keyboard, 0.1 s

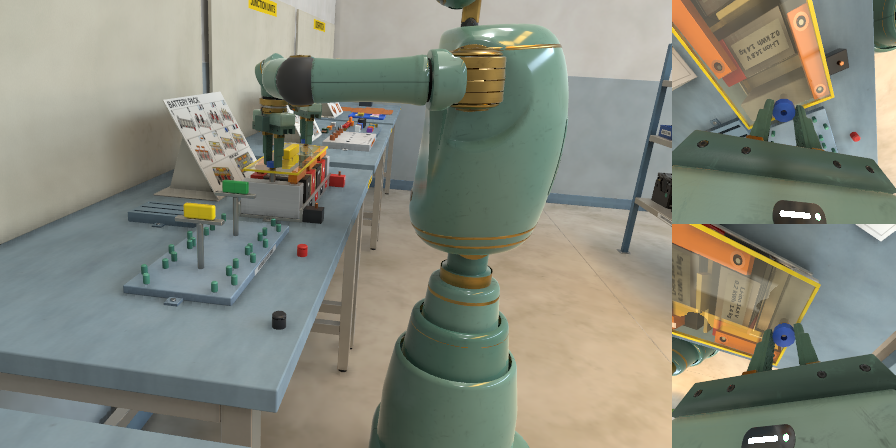R -82 255 1673, -1 100 0, -46 0 89, 28. L -142 252 1278, 0 100 0, 70 0 -72, 29. Base. Camera 397, 2 30 95, 100 -5 0

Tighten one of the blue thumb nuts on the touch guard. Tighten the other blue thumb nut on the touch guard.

R> e12 x11 L> e12 x12
